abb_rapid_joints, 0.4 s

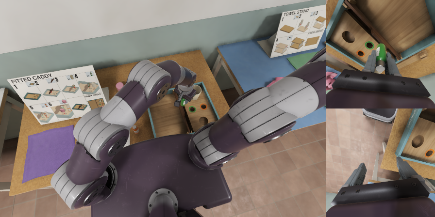R joints 79 18 29 132 -19 0 5, 104 -418 178, 0 -1 -100, 91 42 0, 87. L joints -54 50 20 69 0 33 1, 365 -232 160, 8 -11 -99, 80 60 0, 28. Torso joints 817. Base. Camera 1 -19 872, 43 -11 -90, -25 -97 0
T_ROB_R: MoveAbsJ [79.1,18.4,29.0,131.8,-19.0,0.2,4.8], vmax, fine, tool0;
T_ROB_R: g_MoveTo 87.0;
T_ROB_L: MoveAbsJ [-53.9,50.0,20.3,68.7,0.3,32.9,0.7], vmax, fine, tool0;
T_ROB_L: g_MoveTo 27.6;
Set_torso [817.0];
Set_base [0.0,0.0,0.0];

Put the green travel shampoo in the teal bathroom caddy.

T_ROB_R: MoveAbsJ [79.1,18.2,29.2,131.9,-18.9,0.2,4.8], vmax, fine, tool0;
T_ROB_L: MoveAbsJ [-58.7,64.9,14.2,53.5,0.4,38.7,0.0], vmax, fine, tool0;
T_ROB_L: g_MoveTo 0.4;
Set_base [0.0,-0.1,0.0];
